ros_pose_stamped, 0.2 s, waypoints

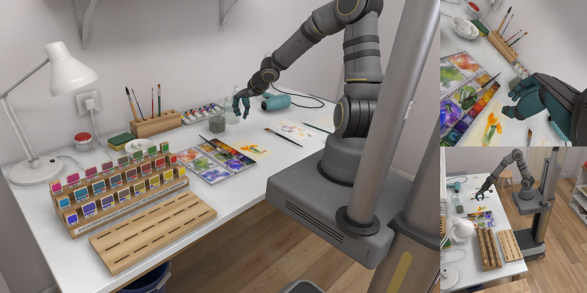R 501 -38 167, 0 0 -100, 100 -2 0, 21, tips 12 23 104, 17 56 105, 4 56 105. Base. Camera -254 723 634, 65 -57 -49, -65 -76 2
pose: {position: {x: 0.5009, y: -0.0380, z: 0.1671}, orientation: {x: 0.713, y: 0.701, z: -0.002, w: 0.001}}
gripper: {position: 0.0205}
thumb: {thumb_x: 0.0122, thumb_y: 0.0226, thumb_z: 0.1045}
index: {index_x: 0.0174, index_y: 0.0557, index_z: 0.1049}
middle: {middle_x: 0.0040, middle_y: 0.0558, middle_z: 0.1054}
base: {forward: 0.0000, left: 0.0000, turn_left: 0.000}

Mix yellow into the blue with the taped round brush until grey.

pose: {position: {x: 0.5004, y: -0.0366, z: 0.1675}, orientation: {x: 0.713, y: 0.701, z: -0.002, w: 0.002}}
gripper: {position: 0.0214}
thumb: {thumb_x: 0.0123, thumb_y: 0.0224, thumb_z: 0.1045}
index: {index_x: 0.0174, index_y: 0.0558, index_z: 0.1049}
middle: {middle_x: 0.0040, middle_y: 0.0557, middle_z: 0.1055}
base: {forward: 0.0159, left: -0.0512, turn_left: -0.002}
